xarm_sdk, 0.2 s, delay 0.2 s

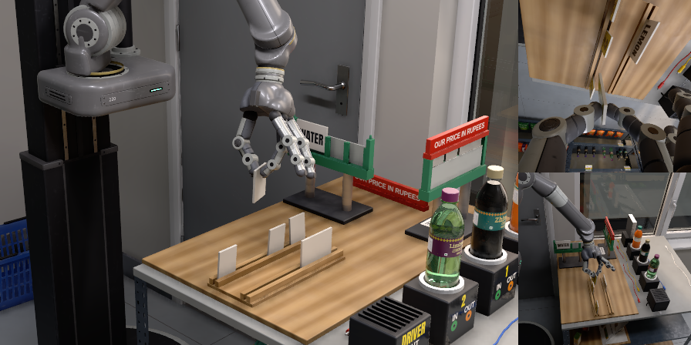R 573 57 246, 20 -30 -93, 94 33 10, 1, tips 0 -15 176, 30 100 174, 0 9 178, -30 106 171. Base. Camera 1774 -1085 865, -68 64 -36, 68 73 1
arm.set_servo_cartesian([572.7, 57.4, 246.5, 174.2, 20.4, 107.3])
arm.set_gripper_position(4)
arm.move_thumb(0.0, -14.6, 175.7)
arm.move_index(30.3, 100.0, 173.6)
arm.move_middle(0.0, 9.5, 178.1)
arm.move_ring(-30.3, 106.0, 170.8)
base.move(0.0, 0.0, 0.0)

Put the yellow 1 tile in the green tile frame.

arm.set_servo_cartesian([553.9, 120.9, 313.1, 175.0, 17.0, 125.6])
arm.set_gripper_position(0)
arm.move_thumb(0.0, -9.8, 173.9)
arm.move_index(30.3, 100.3, 172.9)
arm.move_middle(0.0, 2.6, 175.1)
arm.move_ring(-30.3, 99.8, 173.8)
